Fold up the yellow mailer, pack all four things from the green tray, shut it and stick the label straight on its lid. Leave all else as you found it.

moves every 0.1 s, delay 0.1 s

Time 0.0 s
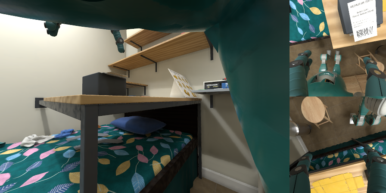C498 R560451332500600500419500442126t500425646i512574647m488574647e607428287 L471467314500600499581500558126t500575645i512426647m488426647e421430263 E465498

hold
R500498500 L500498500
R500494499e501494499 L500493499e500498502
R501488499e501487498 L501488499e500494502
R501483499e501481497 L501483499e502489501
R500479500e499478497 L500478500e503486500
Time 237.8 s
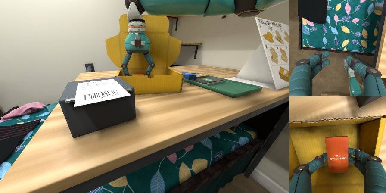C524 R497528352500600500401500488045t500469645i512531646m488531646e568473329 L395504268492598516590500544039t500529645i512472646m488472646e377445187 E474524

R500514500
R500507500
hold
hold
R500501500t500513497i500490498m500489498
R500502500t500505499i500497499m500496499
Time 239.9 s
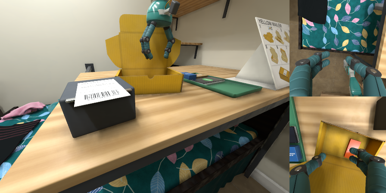C524 R516506353500600500411500454059t500461645i512537646m488537646e585463325 L395504268492598516590500544039t500529645i512472646m488472646e377445187 E474524

R533501501500481499500
R533501501499481499500
R533501501499482500500
R533501501500482500500
R533501503500482500500
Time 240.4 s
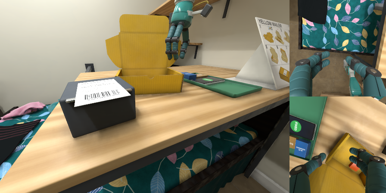C524 R536507353500600500436500424059t500461645i512537646m488537646e601461318 L395504268492598516590500544039t500529645i512472646m488472646e377445187 E474524

R531501506500482500500e519491486
R530502509500482500500e515492487
R528503512500481500500e512494489
R527504515500481500500
R525503519500482500500
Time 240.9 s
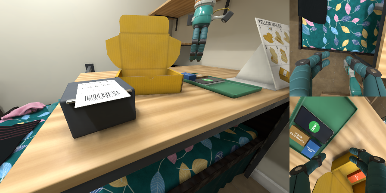C524 R552508357500600500463500407059t500461645i512537646m488537646e611457310 L395504268492598516590500544039t500529645i512472646m488472646e377445187 E474524

R523504523500482499500
R521505527500481499500
R520505529500481500500
R519505530501482500500
R519506532501482500500
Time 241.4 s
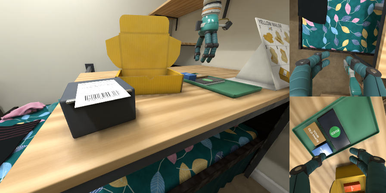C524 R566510371500600499501499400059t500461645i512537646m488537646e610459311 L395504268492598516590500544039t500529645i512472646m488472646e377445187 E474524

R518506532500481500500
R518507532501481499500
R516513528501484499500
R513518523501487500500
R508514513501492500500
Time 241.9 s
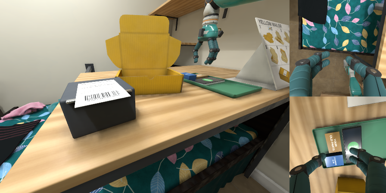C524 R576515387500600499534499406059t500461645i512537646m488537646e601465318 L395504268492598516590500544039t500529645i512472646m488472646e377445187 E474524

R503505504
hold
hold
R500517500500499500500
R500533499500498500500
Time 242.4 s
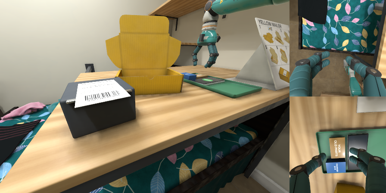C524 R578518391500600500541500409059t500461645i512537646m488537646e599466320 L395504268492598516590500544039t500529645i512472646m488472646e377445187 E474524

R500532499
R500522500
R499514502
R498508504
R498509504m500500501
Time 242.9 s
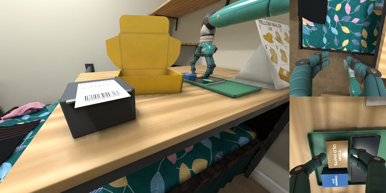C524 R578531391500600500542500409060t500461645i512538646m488538646e599472320 L395504268492598516590500544039t500529645i512472646m488472646e377445188 E474524

R498511504
Ri500497501
Rm500497501
Ri500496502m500496502
Ri500495502
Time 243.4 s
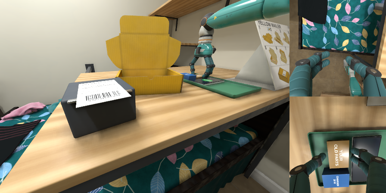C524 R578531392501600498542498409062t500461645i512540646m488540646e596472321 L395505268492598516590500544039t500529645i512472646m488472646e377445188 E474524

R499508502m500495502
R500496501i500494501
R500481500i500494501m500495501
R501468498i500498500m500498500
R502466496i500501499m500501499
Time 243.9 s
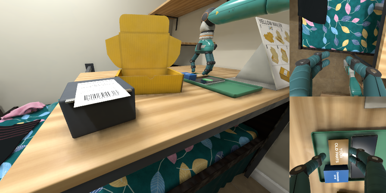C524 R578526391500600499542499409057t500461645i512535648m488535648e597470320 L395504268492598516590500544039t500529645i512472646m488472646e377445187 E474524

R501479498i500503499m500502499
R500494500
hold
hold
R496509507500501500500t500496500i500504500m500504500
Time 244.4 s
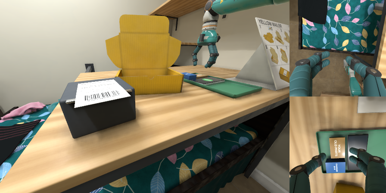C524 R578518391500600500542500409059t500461645i512538647m488537647e599466319 L395504268492598516590500544039t500529645i512472646m488472646e377445187 E474524

R492519513i500504500m500505500
R493523509500501500500t500496500i500504500
R498522503
R500519500
R500515500
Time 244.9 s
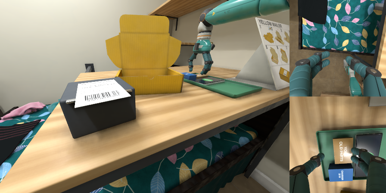C524 R576528394500600500541500409068t500457645i512542647m488542647e594471322 L395504268492598516590500544039t500529645i512472646m488472646e377445187 E474524

R498509505
R496507510
R494507513
R494505513i500496500m500496500
R497501508i500495501m500494501
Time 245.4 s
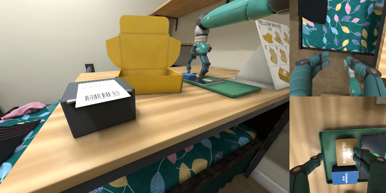C524 R575530397500600499541499409072t500457645i512546646m488547646e588473325 L395504268492598516590500544039t500529645i512472646m488472646e377445188 E474524

R500496501i500494501m500493501
R504495492i500494501m500494501
R508497485i500498500m500498500
R506504488i500501500m500501500
R502510495
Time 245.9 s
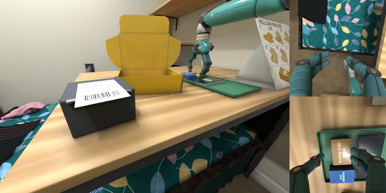C524 R576529395500600500541500409066t500457645i512540647m488540647e593472323 L395504268492598516590500544039t500529645i512472646m488472646e377445187 E474524

R499512500
R499511501
R500507500
hold
Rm500501500
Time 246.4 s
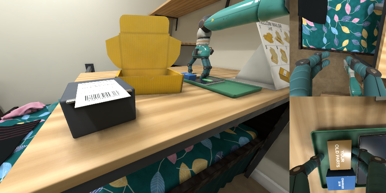C524 R576533394500600500541500409068t500457645i512541647m488541647e594474322 L395504268492598516590500544039t500529645i512472646m488472646e377445187 E474524

hold
Rt500504500i500496500m500496500
Rt500505500i500495500m500495500
Rt500505500
Rt500505500i500495500m500495500
Rt500505500i500495500m500495500
Rt500505500i500495500m500495500
